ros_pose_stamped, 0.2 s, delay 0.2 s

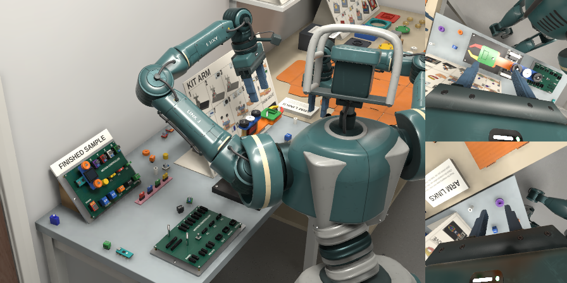R 501 -157 883, 1 0 -100, -88 -47 -1, 38. L 340 106 1076, -21 -25 -94, -78 63 0, 72. Base. Camera -1143 664 1935, 81 -23 -54, -27 -96 0
right_pose: {position: {x: 0.5013, y: -0.1572, z: 0.8828}, orientation: {x: -0.857, y: 0.515, z: -0.005, w: 0.002}}
right_gripper: {position: 0.0377}
left_pose: {position: {x: 0.3396, y: 0.1057, z: 1.0762}, orientation: {x: 0.426, y: -0.889, z: 0.070, w: 0.151}}
left_gripper: {position: 0.0723}
base: {forward: 0.0000, left: 0.0000, turn_left: 0.000}

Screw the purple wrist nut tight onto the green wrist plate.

right_pose: {position: {x: 0.5000, y: -0.1551, z: 0.8409}, orientation: {x: -0.952, y: 0.306, z: -0.005, w: 0.000}}
left_pose: {position: {x: 0.3353, y: 0.1485, z: 1.0697}, orientation: {x: 0.526, y: -0.837, z: 0.078, w: 0.132}}
base: {forward: 0.0001, left: -0.0001, turn_left: 0.000}
